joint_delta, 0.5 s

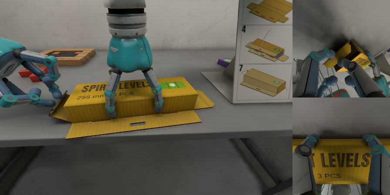R joints 90 38 -89 114 -96 75 62, 374 -83 31, 5 -2 -100, -84 -54 -3, 118, tips 0 -65 124, 63 0 124, 0 66 123, -66 0 123. L joints 64 51 -65 107 -79 58 47, 406 73 50, -14 -60 -78, 98 -22 0, 4, tips 0 -2 122, 27 0 123, 0 -20 91, -19 0 91. Torso joints 379. Base. Head -21 36. Camera 159 -31 185, 75 -29 -59, -36 -93 0

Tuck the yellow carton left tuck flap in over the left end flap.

R499499497502490499508485t498529503i462505501m489443494r555504495 L395482568462608449349502t500502501i499500500m500500500r500500500 B500500500
